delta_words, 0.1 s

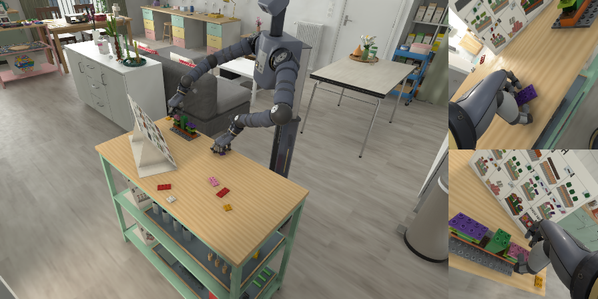R -270 797 1486, 0 100 0, -72 0 -70, 24, tips 17 20 107, 16 74 108, 6 43 74, -10 40 66, -21 39 59. L 6 896 1251, 0 100 0, 94 0 35, 25, tips 16 -19 107, 16 -74 107, 6 -44 74, -10 -40 66, -21 -39 59. Base. Camera 893, 1 57 82, 100 -3 0

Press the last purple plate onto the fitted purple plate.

R right 0 tipaway 0 open 1t500500500i500500500m500500500r500500500l500500500 L right 0 close 7t501495500i501505500m499500500r500500500l500499500 B500500500
